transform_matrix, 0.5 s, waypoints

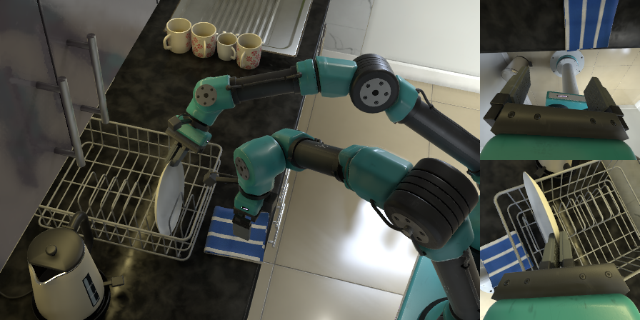R 789 133 192, 20 70 -68, 97 -7 21, 5. L 535 213 223, 0 0 -100, 0 -100 0, 94. Camera 253 957 1325, 26 -60 -75, -89 -45 5
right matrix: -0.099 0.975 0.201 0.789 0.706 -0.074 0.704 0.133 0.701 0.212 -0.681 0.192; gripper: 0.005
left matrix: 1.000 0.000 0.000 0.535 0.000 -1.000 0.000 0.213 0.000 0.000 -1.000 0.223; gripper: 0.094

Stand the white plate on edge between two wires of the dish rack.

right matrix: -0.098 0.975 0.201 0.789 0.708 -0.073 0.703 0.134 0.700 0.211 -0.682 0.193; gripper: 0.043
